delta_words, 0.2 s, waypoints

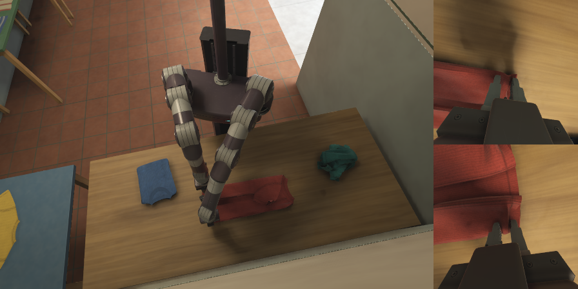R -148 1255 333, 2 99 -12, -98 0 -19, 22. L -122 1255 175, -1 100 0, -98 -1 -19, 22. Base. Camera 2073, -7 90 44, 100 7 0

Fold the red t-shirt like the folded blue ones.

R right 3 down 1 tipaway 0 close 3 L right 3 down 1 away 1 tipaway 0 close 3 B500500500
